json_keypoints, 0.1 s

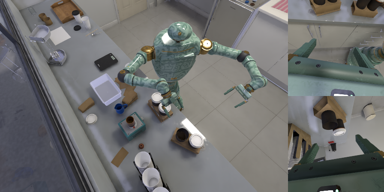R 581 -108 250, 66 39 -64, -50 87 1, 110. L 520 335 189, 22 -74 -64, -96 -28 0, 110. Base. Camera 971 -322 1199, -49 1 -87, 11 99 -5
{"right": {"points": [501.2, -154.1, 326.3, 613.0, -163.9, 248.9, 548.8, -51.5, 250.2]}, "left": {"points": [494.5, 423.2, 265.5, 458.0, 316.5, 188.6, 582.8, 352.8, 188.8]}, "base": [0.0, 0.0, 0.000]}

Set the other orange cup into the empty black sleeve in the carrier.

{"right": {"points": [501.3, -154.4, 326.1, 613.1, -164.2, 248.6, 548.8, -51.8, 250.0]}, "left": {"points": [494.7, 422.9, 265.5, 458.1, 316.2, 188.6, 583.0, 352.5, 188.9]}, "base": [-3.2, -3.2, -0.037]}
